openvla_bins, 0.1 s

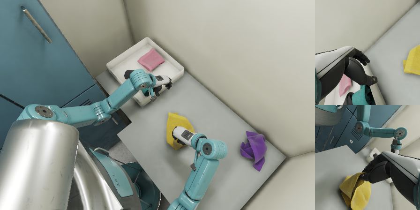R 90 148 805, -9 29 95, -73 -67 14, 0, tips 20 35 125, 21 50 125, 6 47 126. L 30 -76 933, 7 43 90, -76 60 -23, 52, tips 15 -13 124, 21 -80 125, 4 -81 125. Base. Camera 1744, -7 -43 -90

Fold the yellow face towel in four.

128 128 128 128 128 128 0 128 128 128 128 128 128 128 128 128 128 128 128 128 128 128 140 128 128 128 128 128 128 128 128 128 128 128 128
